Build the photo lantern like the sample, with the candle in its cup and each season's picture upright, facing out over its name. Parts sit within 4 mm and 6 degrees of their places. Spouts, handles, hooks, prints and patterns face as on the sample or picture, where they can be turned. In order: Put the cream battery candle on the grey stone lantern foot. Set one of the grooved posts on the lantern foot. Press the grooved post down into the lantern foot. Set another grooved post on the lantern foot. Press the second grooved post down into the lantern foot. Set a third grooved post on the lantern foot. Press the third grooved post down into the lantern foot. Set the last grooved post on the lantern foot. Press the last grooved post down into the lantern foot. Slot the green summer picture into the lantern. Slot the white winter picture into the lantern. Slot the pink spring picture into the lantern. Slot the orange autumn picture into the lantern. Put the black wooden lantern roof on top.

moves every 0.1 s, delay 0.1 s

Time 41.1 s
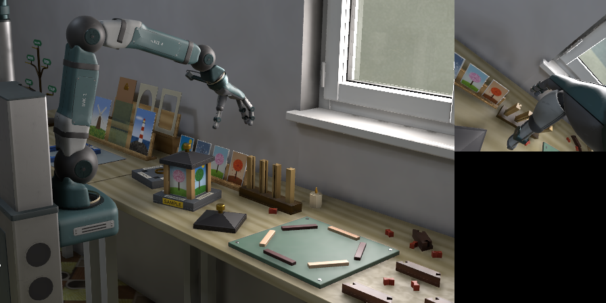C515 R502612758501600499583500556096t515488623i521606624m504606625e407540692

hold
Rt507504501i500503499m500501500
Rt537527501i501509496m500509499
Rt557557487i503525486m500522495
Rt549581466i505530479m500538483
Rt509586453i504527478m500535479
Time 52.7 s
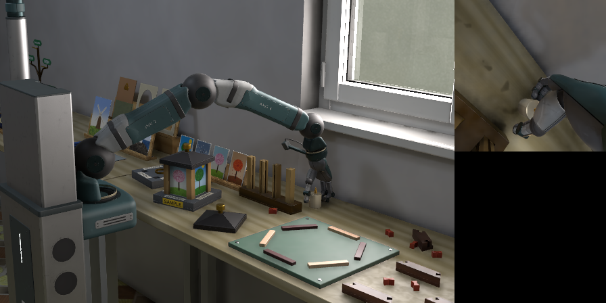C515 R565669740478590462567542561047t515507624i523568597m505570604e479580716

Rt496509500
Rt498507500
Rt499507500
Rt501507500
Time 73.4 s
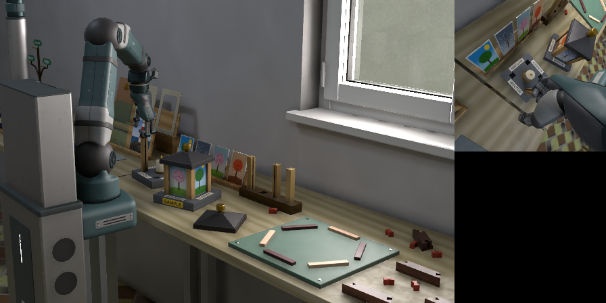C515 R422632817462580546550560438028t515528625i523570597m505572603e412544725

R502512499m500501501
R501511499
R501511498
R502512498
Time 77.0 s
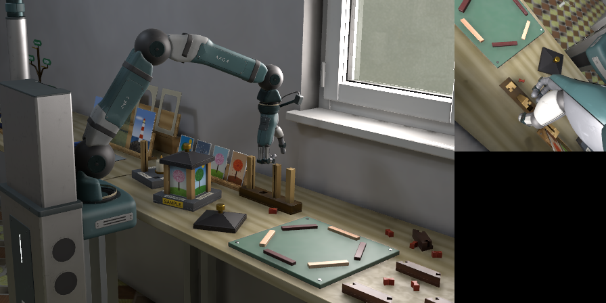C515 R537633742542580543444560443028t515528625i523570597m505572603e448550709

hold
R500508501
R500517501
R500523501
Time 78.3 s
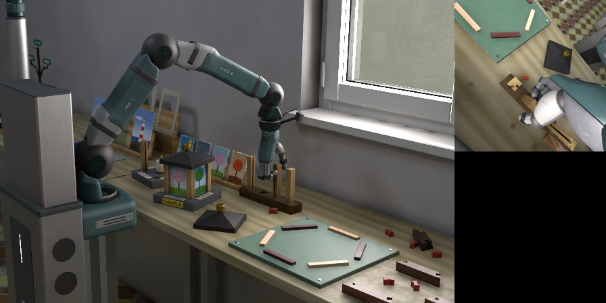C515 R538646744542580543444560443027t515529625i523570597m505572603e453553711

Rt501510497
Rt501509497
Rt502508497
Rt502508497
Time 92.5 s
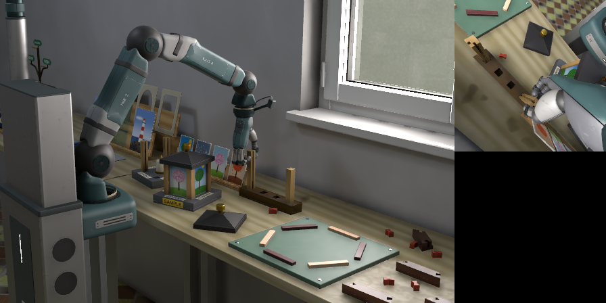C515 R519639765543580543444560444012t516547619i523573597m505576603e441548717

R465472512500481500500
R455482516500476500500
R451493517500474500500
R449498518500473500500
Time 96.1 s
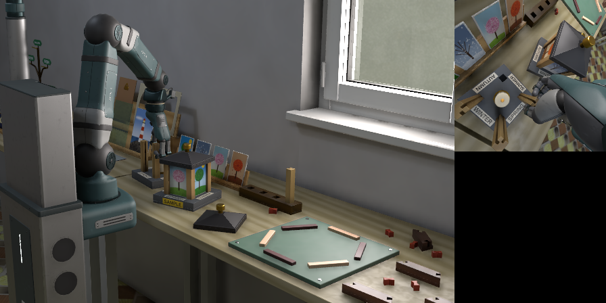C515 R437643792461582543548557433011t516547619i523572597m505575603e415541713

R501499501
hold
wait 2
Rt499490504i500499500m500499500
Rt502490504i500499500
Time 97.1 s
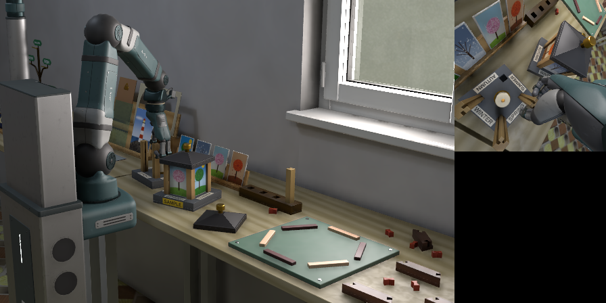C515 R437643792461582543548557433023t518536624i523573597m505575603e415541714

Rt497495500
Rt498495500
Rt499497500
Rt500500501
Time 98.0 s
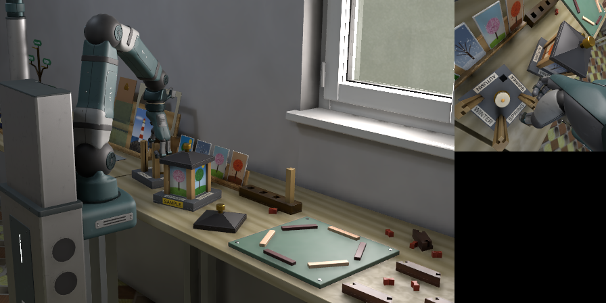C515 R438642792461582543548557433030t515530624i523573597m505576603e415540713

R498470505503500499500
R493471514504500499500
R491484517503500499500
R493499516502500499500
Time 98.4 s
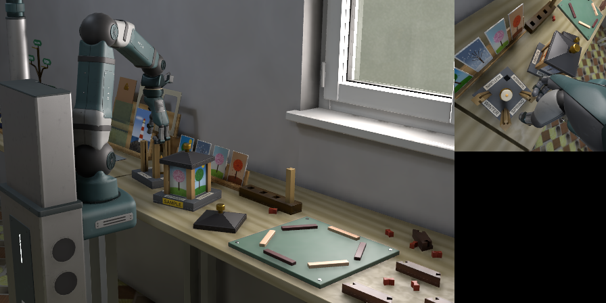C515 R436630796463580546549559436029t515530625i523573597m505576603e413539709

R497507509
R499508503
R501508499
R502509498
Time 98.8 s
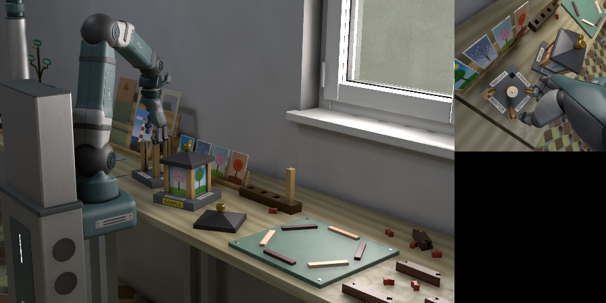C515 R434632799463580547549560436029t515530625i523573597m505575603e413540711

R502510499
R501510499
R501510498m500502501
R501512499
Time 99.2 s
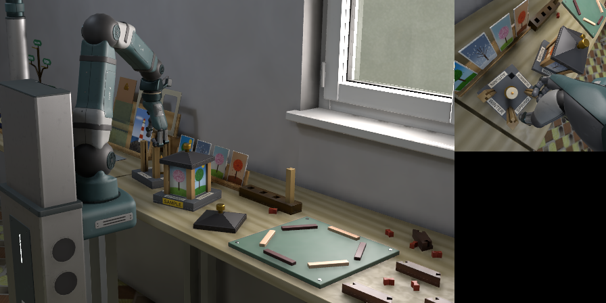C515 R435635798463580547549560436027t515530625i523573597m505571600e413540712

R501511500501500500500
hold
hold
hold
R497494504502501499500
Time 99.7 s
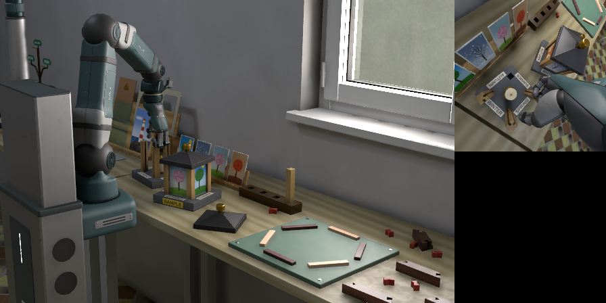C515 R436636798463580546548559436025t515530625i523573597m505568598e414540713

R498481503502504499500
R517478493502510499500
R540482480501516500500
R553492474500519500500
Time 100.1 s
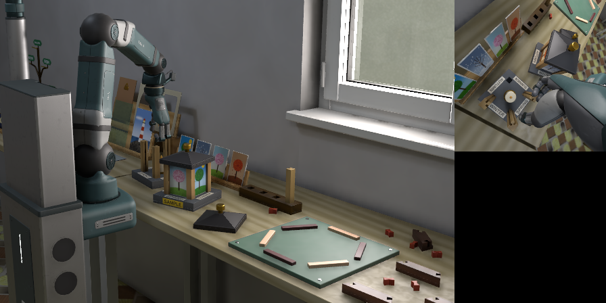C515 R441629796469580551542560432029t515530625i523573597m505575603e413540709

R556498473500520500500
R558500471500520500500
R558501471500520500500
R558501471500520500500
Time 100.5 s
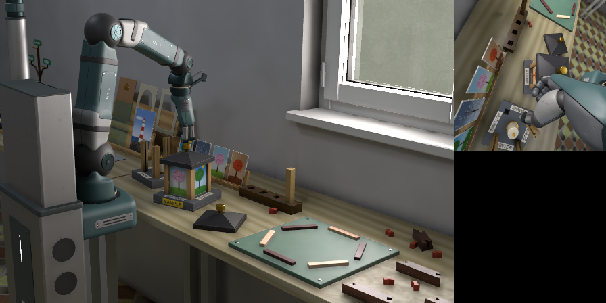C515 R466627784485580558520560422029t515530625i523573597m505575603e416539707

R558501471500520500500
R559501471500520500500
R559501471500521500500
R559501471500521499500
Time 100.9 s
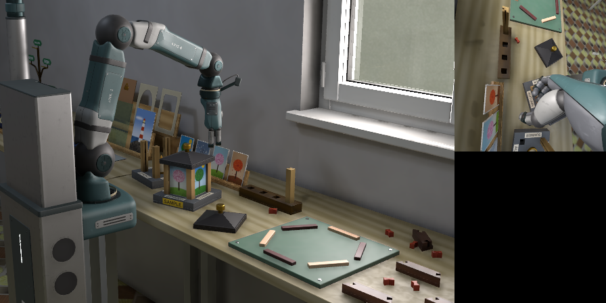C515 R492628772502580560496560420029t515530625i523573597m505575603e423541708

R558501471501520499500
R557501470500520499500
R557501468500521500500
R555501464500521500500
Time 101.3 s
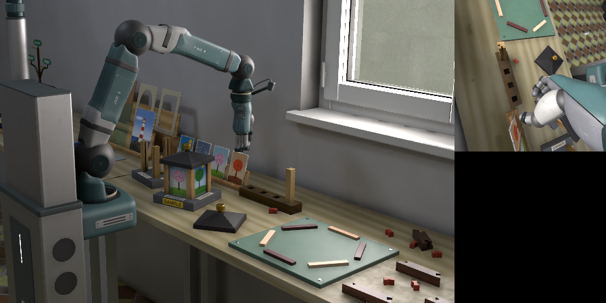C515 R518628759520580556472560425029t515530625i523573597m505575603e435544711

R551501460500520499500
R545501455500520499500
R539502453500520500500
R528507463500515500500
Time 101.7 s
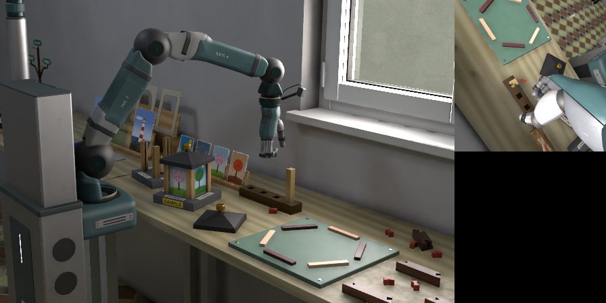C515 R539628741536580548451560436029t515530625i523573597m505575603e448549709

R517512476500510499500
R508511488
R503509496500502500500
R500505500500501500500
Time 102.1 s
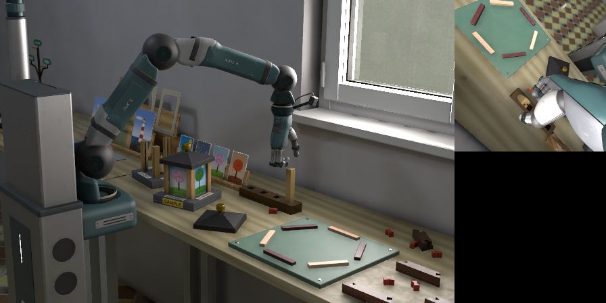C515 R546632731542580543444560443029t515530625i523573597m505575603e454552707

hold
hold
R500500500
R501502500
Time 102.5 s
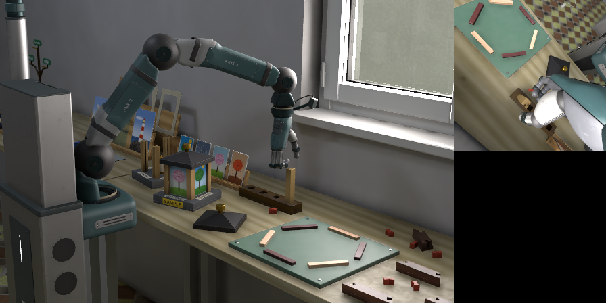C515 R546633732543580543444560443029t515530625i523573597m505575603e454553707

R501509502
R502517503
R502523503
R501524502
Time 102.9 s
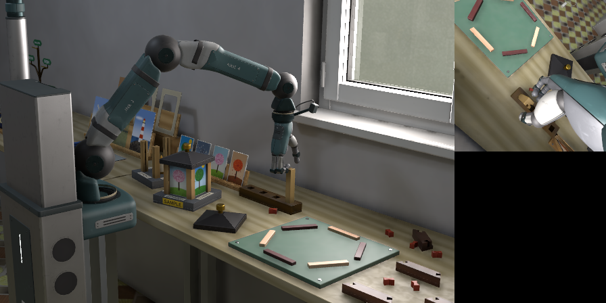C515 R547638732542580543443560443029t515530625i523573597m505575603e455554707

R502519502
R503513503
R502506502
hold
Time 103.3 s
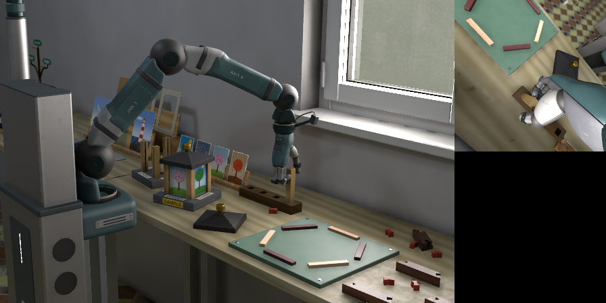C515 R548646733542580543444560443029t515530625i523573597m505575603e458556708

R500500500
hold
Rt500505500
Rt500509498
Rt501510497
Rt501510497
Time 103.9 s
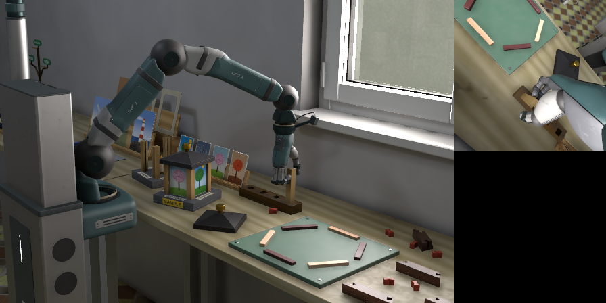C515 R548646734542580543444560443025t515534624i523573597m505575603e459556708

Rt502509497
Rt502509497
Rt502509496
Rt502509496
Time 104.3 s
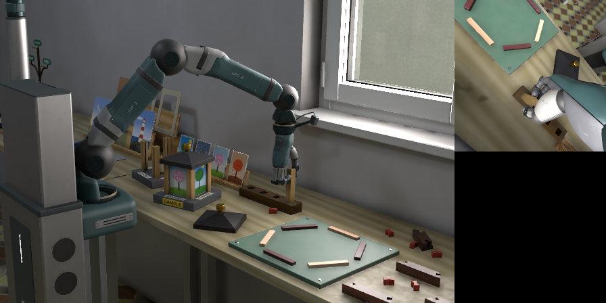C515 R548646734542580543444560443014t517545621i523573597m505576603e459556708

Rt501509496
Rt501509495i500499500
hold
hold
R501492500t501506497
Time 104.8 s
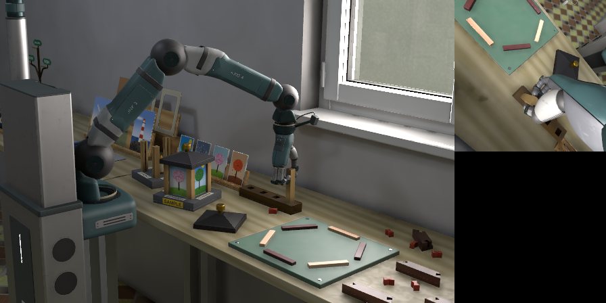C515 R548646733542580543443560443012t517549619i523574597m505577603e459556708

R500482500
R498472502500499500500
R494466506500497500500
R482469515500491500500
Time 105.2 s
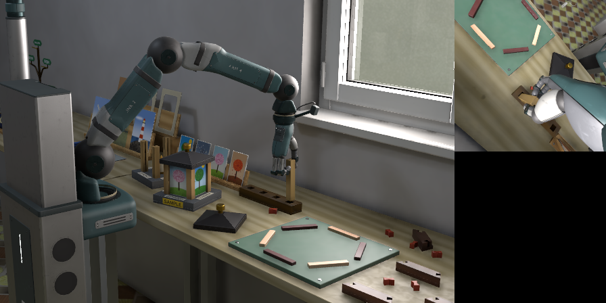C515 R547637734542580543444560443012t517549619i523574597m505577603e457555708

R469476525500485499500t502506497
R461488532500482500500
R458497534500481500500
R457502535500480500500t501506497
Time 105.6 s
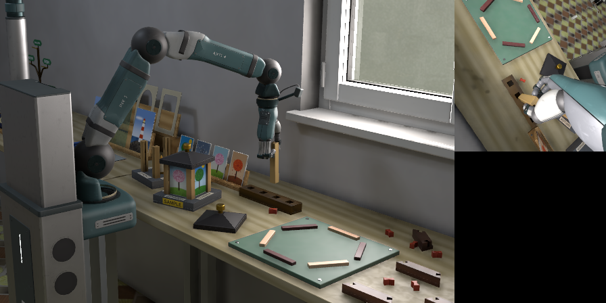C515 R533629746532580551459560432012t518549619i524574597m505577603e446549709

R457502534500480500500
R457503534500480501500
R457503535499479501500
R456502535500479501500
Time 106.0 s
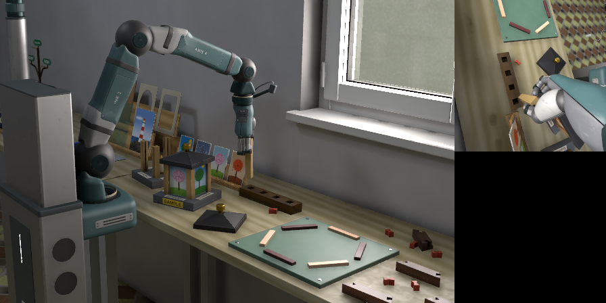C515 R513630761515580558481560423012t518549619i524574597m505577603e436544710

R456502534500480500500
R457502534500480500500
R458502534500480500500
R458503534500480500500
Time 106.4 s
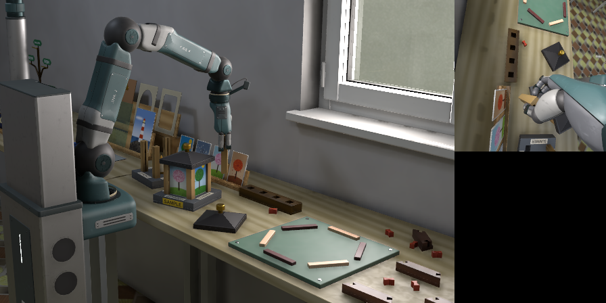C515 R493631776496580560505560420012t518549619i524574597m505577603e428542712

R457503534500480500500
R457502534500480500500
R457502534500480500500
R457502534500480500500
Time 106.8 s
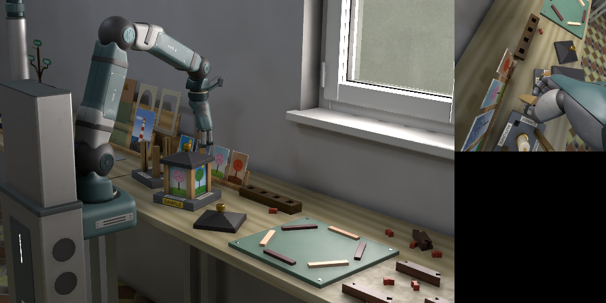C515 R473632791479580556529560425012t518549619i524574597m505577603e423542714

R459503533500480500500
R468507526500484500500
R479512517500489500500
R490512509500494500500
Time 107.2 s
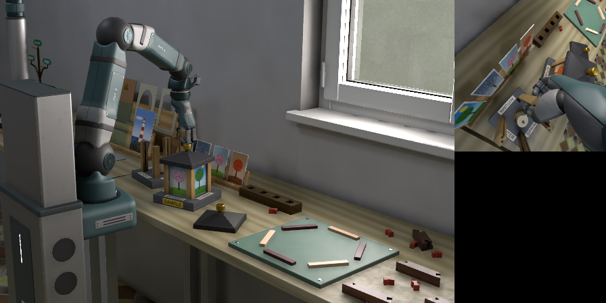C515 R457635803465580549547560435012t518549619i524574597m505577603e421543720

R497509503500497500500
R500505500
hold
hold
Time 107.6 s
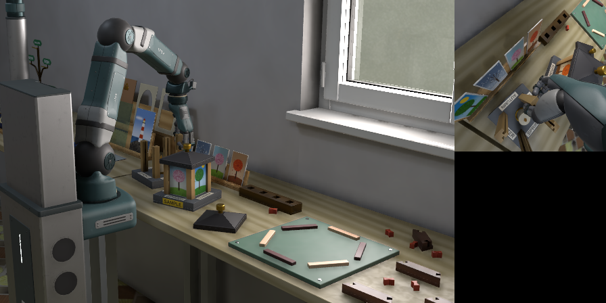C515 R455638804462580547550560437012t518549619i524574597m505577603e421544722

hold
R501501499
R502503498499500500500
R502504498499499501500
R502504498
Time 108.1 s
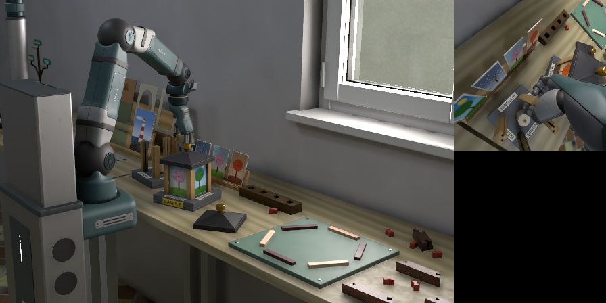C515 R456639804462580546550560437012t518549619i524574597m505577603e422544722

R501505499
R500505500
R499504501
R497502501
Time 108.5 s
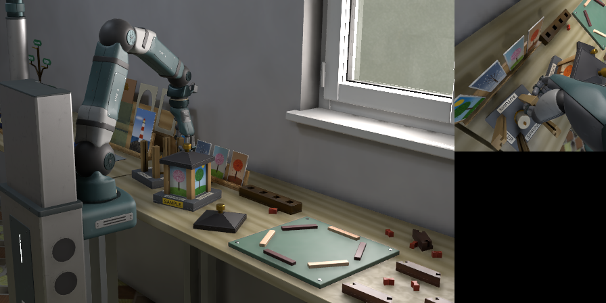C515 R456641803462580546550560437012t518549619i524574597m505576603e422544723

R497502501
R497503501
R498504501
R500504500
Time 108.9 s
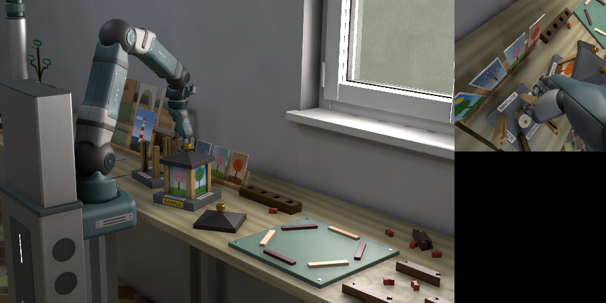C515 R455642804462580546550560437012t518548619i524574596m505576603e422544724

hold
R500500500
R500500500500500500500
R500500500
Rt500506497
hold
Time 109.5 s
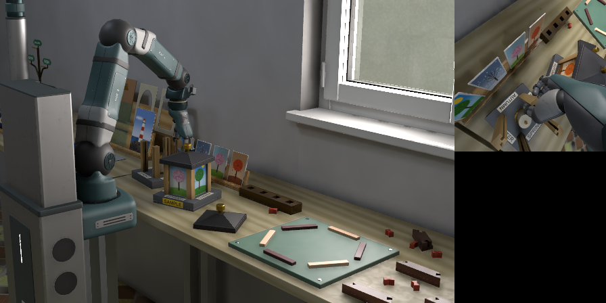C515 R455643804462580546550560437012t518548619i524574596m505576603e422545724

Rt497491503i500499500
Rt498491504
Rt500490504i500501500
Rt500490503i500501500m500501500
Rt500492502
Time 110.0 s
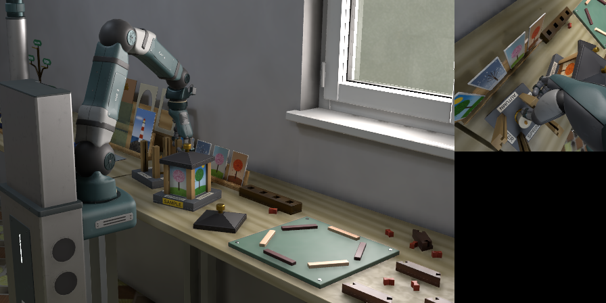C515 R455643804462580546550560437021t517539623i523574597m505576603e422545724

Rt499493501
Rt499494501
hold
Rt499499500
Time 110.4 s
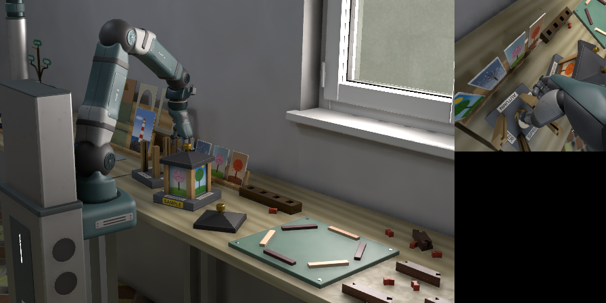C515 R455643804462580546550560437030t516530625i524574597m505577603e422545724

Rt500501500
Rt500502500
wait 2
R501487499
R501474499
R498468505
R494470513
